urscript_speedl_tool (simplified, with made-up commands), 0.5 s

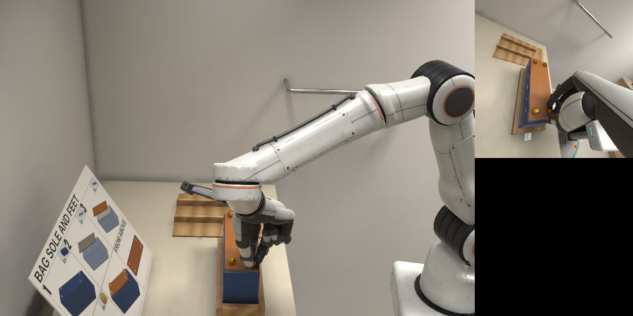R 59 721 967, 0 100 0, 47 0 88, 5, tips 19 51 176, 34 83 177, 8 72 173, -14 58 88, -30 57 80. Base. Camera 862, 2 45 89, 100 -4 0

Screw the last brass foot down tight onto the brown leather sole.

speedl(in_tool([-0.005, 0.002, -0.001, 0.01, 0.00, -2.07]), a=5)
rq_move(240)
set_thumb([0.004, 0.005, 0.002])
set_index([0.000, -0.004, 0.002])
set_middle([0.002, 0.008, 0.008])
set_ring([0.000, -0.002, 0.013])
set_little([-0.001, -0.002, 0.011])
set_base([0.000, 0.000, 0.000])
